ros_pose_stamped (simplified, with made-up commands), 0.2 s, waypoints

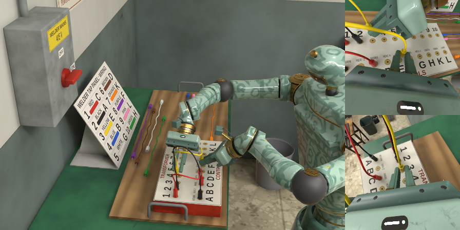R 678 28 110, 33 64 -69, 90 -44 1, 14. L 577 0 109, 61 -48 -63, -63 -78 -1, 14. Base. Camera 945 1238 993, -18 -86 -48, -98 19 1
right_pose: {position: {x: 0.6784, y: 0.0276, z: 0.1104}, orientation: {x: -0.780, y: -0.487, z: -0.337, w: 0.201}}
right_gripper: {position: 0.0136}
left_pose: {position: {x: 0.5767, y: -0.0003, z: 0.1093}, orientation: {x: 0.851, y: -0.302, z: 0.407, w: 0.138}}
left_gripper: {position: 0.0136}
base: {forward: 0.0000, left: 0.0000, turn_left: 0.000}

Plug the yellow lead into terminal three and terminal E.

right_pose: {position: {x: 0.6779, y: 0.0267, z: 0.1085}, orientation: {x: -0.780, y: -0.487, z: -0.337, w: 0.202}}
right_gripper: {position: 0.0000}
left_pose: {position: {x: 0.5762, y: -0.0009, z: 0.1075}, orientation: {x: 0.851, y: -0.302, z: 0.407, w: 0.138}}
left_gripper: {position: 0.0000}
base: {forward: 0.0000, left: 0.0002, turn_left: 0.000}
